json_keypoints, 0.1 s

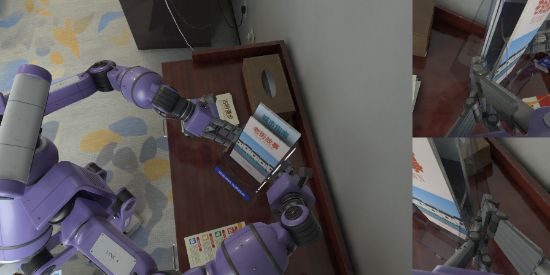R 559 -615 973, 58 36 -74, 13 -93 -34, 0. L 566 -429 956, 27 -80 -53, -52 -59 62, 0. Camera 276 -571 1770, 27 24 -93, 61 -79 -2
{"right": {"points": [490.0, -657.8, 1060.9, 557.7, -605.9, 976.0, 560.4, -624.5, 969.1]}, "left": {"points": [533.7, -332.7, 1020.1, 561.0, -434.7, 962.3, 571.4, -422.9, 949.9]}}

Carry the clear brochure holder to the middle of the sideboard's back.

{"right": {"points": [516.0, -675.5, 1056.7, 586.9, -626.3, 972.7, 588.7, -645.0, 965.6]}, "left": {"points": [573.5, -369.2, 1015.6, 592.9, -474.6, 960.6, 604.5, -463.7, 947.8]}}
